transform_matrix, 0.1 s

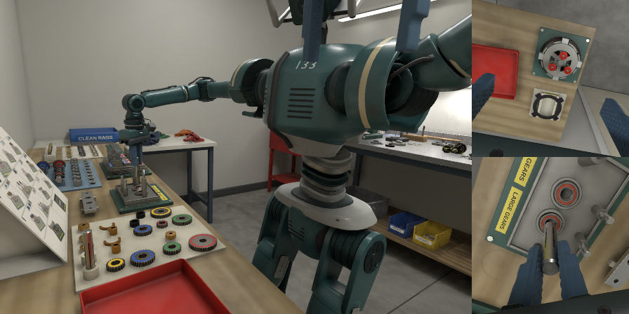R 368 -500 125, 0 0 -100, 76 65 0, 16. L 289 300 433, 0 0 -100, 0 100 0, 110. Base. Camera 564 515 379, -50 -83 -23, -86 51 3
right matrix: -0.651 0.759 -0.004 0.368 0.759 0.651 0.000 -0.500 0.002 -0.003 -1.000 0.125; gripper: 0.016
left matrix: -1.000 0.000 0.000 0.289 0.000 1.000 0.000 0.300 0.000 0.000 -1.000 0.433; gripper: 0.110
base: 0.000 0.000 0.000

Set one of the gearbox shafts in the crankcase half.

right matrix: -0.651 0.759 0.002 0.367 0.759 0.651 -0.005 -0.500 -0.005 -0.002 -1.000 0.121; gripper: 0.000
